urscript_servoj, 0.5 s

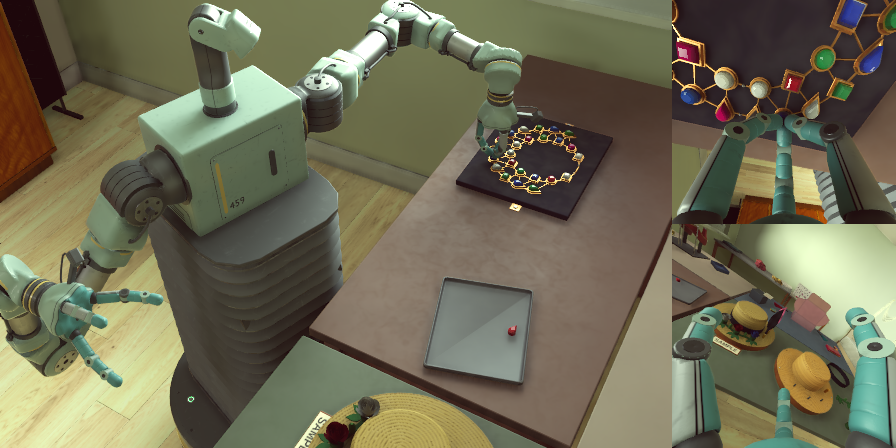R joints -6 38 74 143 -106 95 -127, 314 -383 293, 90 43 -7, 43 -90 5, 142, tips 0 -82 147, 71 41 147, -71 41 147. L joints 87 115 -94 106 -121 99 -64, 178 635 45, 0 0 -100, 91 -41 0, 3, tips 0 10 146, 9 -5 147, -7 -4 147. Torso joints 248. Base. Camera 1154 -557 1222, -60 43 -68, 62 78 -6
servoj([-0.1024, 0.6632, 1.2955, 2.4924, -1.8435, 1.6589, -2.2109]) # right
rq_move(0) # right
set_thumb([0.000, -0.082, 0.147]) # right
set_index([0.071, 0.041, 0.147]) # right
set_middle([-0.071, 0.041, 0.147]) # right
servoj([1.5135, 2.0139, -1.6463, 1.8498, -2.1147, 1.7341, -1.1199]) # left
rq_move(249) # left
set_thumb([0.000, 0.010, 0.146]) # left
set_index([0.009, -0.005, 0.147]) # left
set_middle([-0.007, -0.004, 0.147]) # left
set_torso([0.248])
set_base([0.000, 0.000, 0.0000])

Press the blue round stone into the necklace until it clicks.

servoj([-0.0997, 0.6665, 1.2917, 2.4976, -1.8471, 1.6575, -2.2029]) # right
servoj([1.5276, 2.0007, -1.7190, 1.8333, -2.1012, 1.6615, -1.0992]) # left
rq_move(255) # left
set_thumb([0.000, 0.003, 0.144]) # left
set_index([0.000, 0.000, 0.143]) # left
set_middle([0.002, 0.001, 0.143]) # left
set_base([0.000, 0.000, -0.0001])
